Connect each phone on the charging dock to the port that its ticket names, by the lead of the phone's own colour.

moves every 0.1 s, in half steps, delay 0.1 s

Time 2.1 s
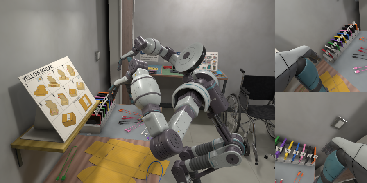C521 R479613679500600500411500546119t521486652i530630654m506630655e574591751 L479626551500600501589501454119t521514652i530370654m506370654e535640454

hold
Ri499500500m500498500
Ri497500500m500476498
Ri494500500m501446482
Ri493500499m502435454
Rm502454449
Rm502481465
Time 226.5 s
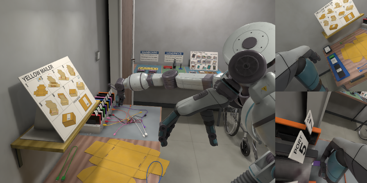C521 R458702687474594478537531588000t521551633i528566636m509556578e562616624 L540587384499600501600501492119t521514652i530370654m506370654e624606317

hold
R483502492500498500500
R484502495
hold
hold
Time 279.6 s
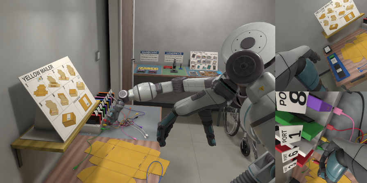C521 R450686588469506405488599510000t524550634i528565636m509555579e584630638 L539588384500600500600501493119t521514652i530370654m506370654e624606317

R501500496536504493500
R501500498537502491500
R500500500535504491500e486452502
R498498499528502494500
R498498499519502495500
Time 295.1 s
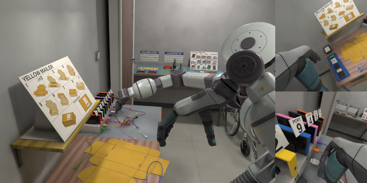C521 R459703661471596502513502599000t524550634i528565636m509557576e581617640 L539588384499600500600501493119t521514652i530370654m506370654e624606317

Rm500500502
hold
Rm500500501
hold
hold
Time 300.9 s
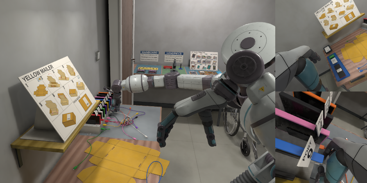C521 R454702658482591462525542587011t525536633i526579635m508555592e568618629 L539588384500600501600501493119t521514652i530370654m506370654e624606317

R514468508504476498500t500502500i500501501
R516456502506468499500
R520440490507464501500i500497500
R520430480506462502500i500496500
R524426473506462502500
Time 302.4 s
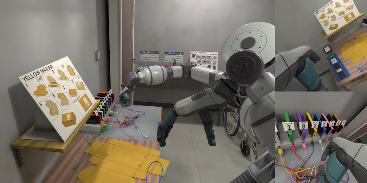C521 R480677631509596475442525578007t524539633i526578636m508555593e603604653 L539588384500600501600501493119t521514652i530370654m506370654e624606317

R552500427502462504500
R551502425502462504500
R551502425501460506500e537490511
R551500425501460506500
R552500427501462506500
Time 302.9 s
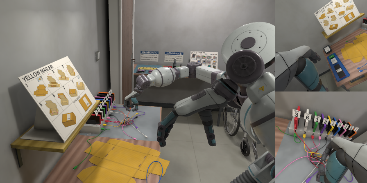C521 R494677612512598482418520554007t524539633i526578636m508555593e614604657 L539588384500600501600501493119t521514652i530370654m506370654e624606317

R552502427501462506500
R552502427501462506500
R550504430501462506500
R547506433499462507500
R536518447498462506500
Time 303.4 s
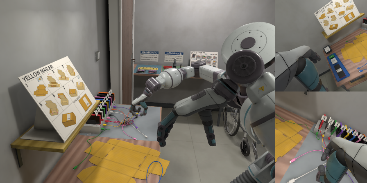C521 R508677593511599489404514523007t524539633i526578636m508555593e622603659 L539588384500600500600501492119t521514652i530370654m506370654e624606317

R523532464498462506500
R508546483498462506500
R501554496496462505500
R499558502496462505500
R497558500497462508500
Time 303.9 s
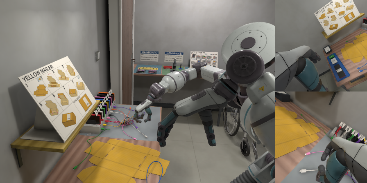C521 R513684585509599492401508492007t524539633i526578636m508555593e626605659 L539588384499600501600501493119t521514652i530370654m506370654e624606317

R497556500497464508500
R497552500498466506500e487504497
R499540502498474506500
R497526500498484503500
R502514501
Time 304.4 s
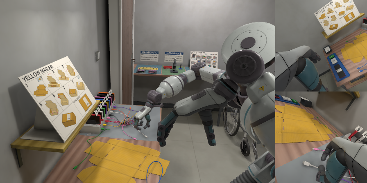C521 R513699585506600492409502459007t524539633i526578636m508555593e624607659 L539587384499600500600501493119t521514652i530370654m506370654e624606317

R500504500500498500500
hold
hold
R502504494
R507506488
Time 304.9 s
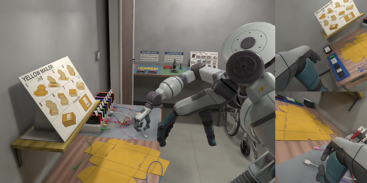C521 R513701585506599492410502456007t524539633i526578636m508555593e624608659 L539588384499600500600501493119t521514652i530370654m506370654e624606317

R513512477
R516516470
R514520473499498502500
R508522483
R503522492
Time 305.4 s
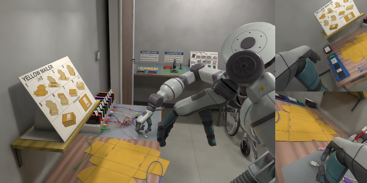C521 R516704579506599492411501455007t524539633i526578636m508555593e623609658 L539588384499600500600501493119t521514652i530370654m506370654e624606317

R502520497
R501514498
R501508498
R500504500
hold
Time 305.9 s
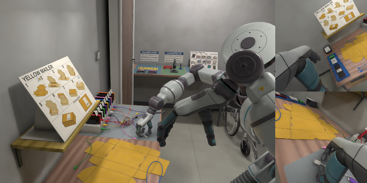C521 R516708578505599491411501455007t524539633i526577636m508555593e622610658 L539588384499600500600501493119t521514652i530370654m506370654e624606317

hold
R502500501
hold
R502498501
R502498501
hold
Ri500498500
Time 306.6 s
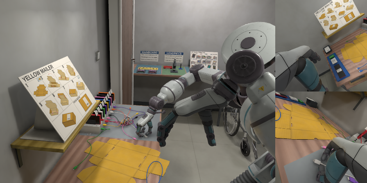C521 R517708578505599491411501455007t524539633i526577636m508555593e622610658 L539588384499600500600501492119t521514652i530370654m506370654e624606317

Rt500503500i501495500
Rt500504500i501494500
Rt500504500i501494500
Rt500504500i501494500
Rt500503500i501494500
Rt500499499i500499499
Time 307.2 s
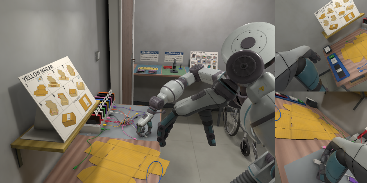C521 R517708578505599491411501455000t524544634i528570636m508555593e622610658 L539588384499600500600501493119t521514652i530370654m506370654e624606317

Rt500503498i500497498m500500498
R500500500t501505497i501495497m500500497
Rm500499496
Rt501504499i501496499m500500496
Rt500505498i500496498m500500496
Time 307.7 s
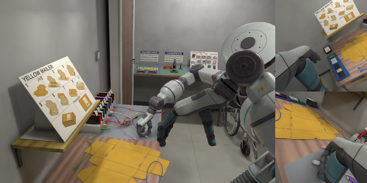C521 R517708578505599491411501455000t525546632i528565634m508554590e622610658 L539588384499600500600501493119t521514652i530370654m506370654e624606317

Ri500495498m500500496
Rt501506497i501494497m500500497
Rt500507497m500500497
Ri501493497
R500498500t501508496i501493496m500500498
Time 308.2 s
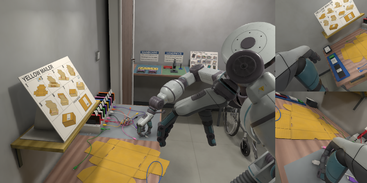C521 R517708578505599491411501455000t525547632i528564635m509554585e622610658 L539588384499600500600501493119t521514652i530370654m506370654e624606317

R500488500t501509496i502492496
R500476500t501510496i502491495m500501498
R500468500
R500468500t501511495i501490494m500501498
R500480500t501512494i501489493
